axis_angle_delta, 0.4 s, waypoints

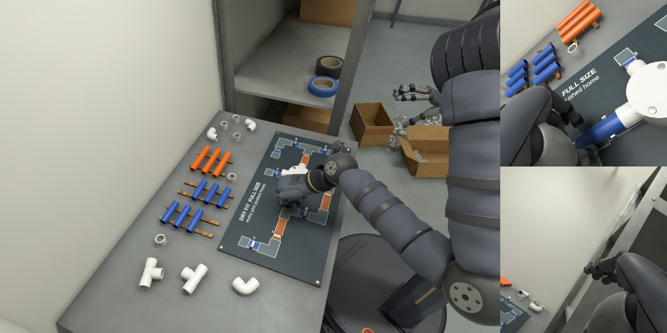R 259 -102 152, 61 61 -50, 36 35 86, 96, tips 15 -12 123, 21 106 124, 4 106 125, -13 107 122, -28 104 102. L 284 339 29, 0 -1 -100, -86 -52 0, 5, tips 15 -34 124, 15 -64 125, 7 -45 62, -10 -43 56, -22 -41 51. Camera -36 718 700, 54 -41 -73, -61 -79 -1

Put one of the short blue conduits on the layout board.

right position: 0.0 0.0 -0.1; thumb: 0.0 0.0 0.0; index: 0.0 0.0 0.0; middle: 0.0 0.0 0.0; ring: 0.0 0.0 0.0; little: 0.0 0.0 0.0
left position: 0.4 -0.7 0.0; rotation: 0.54 0.40 -0.74 0.8; gripper: 0.0; thumb: 0.1 -1.5 -0.5; index: 0.2 1.5 -0.5; middle: 0.0 0.0 0.0; ring: 0.0 0.0 0.0; little: 0.1 0.1 0.0
